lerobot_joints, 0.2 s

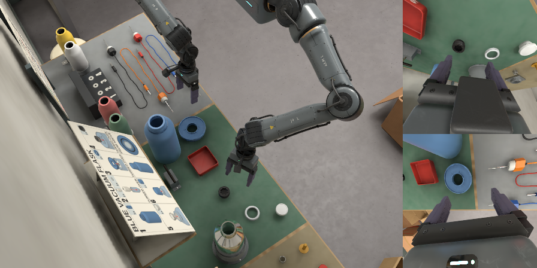R joints 82 9 -110 106 -63 -27 0, 383 43 167, 22 17 -96, 7 -99 -16, 94. L joints 31 78 -62 110 -49 -35 -47, 407 452 126, 32 15 -94, -42 91 0, 80. Torso joints 499. Camera 747 975 1627, -19 -44 -88, -84 53 -9
{"right_j1.pos": 82.0, "right_j2.pos": 9.1, "right_j3.pos": -109.6, "right_j4.pos": 106.4, "right_j5.pos": -62.9, "right_j6.pos": -27.2, "right_j7.pos": 0.3, "right_grip.pos": 100, "left_j1.pos": 31.1, "left_j2.pos": 77.8, "left_j3.pos": -61.7, "left_j4.pos": 110.3, "left_j5.pos": -49.1, "left_j6.pos": -34.9, "left_j7.pos": -47.4, "left_grip.pos": 85, "t1.pos": 499.4}

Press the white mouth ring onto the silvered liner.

{"right_j1.pos": 79.2, "right_j2.pos": 13.7, "right_j3.pos": -112.5, "right_j4.pos": 110.3, "right_j5.pos": -54.1, "right_j6.pos": -36.5, "right_j7.pos": -3.7, "right_grip.pos": 100, "left_j1.pos": 26.5, "left_j2.pos": 78.8, "left_j3.pos": -64.2, "left_j4.pos": 108.4, "left_j5.pos": -33.6, "left_j6.pos": -38.9, "left_j7.pos": -53.6, "left_grip.pos": 85, "t1.pos": 499.4}
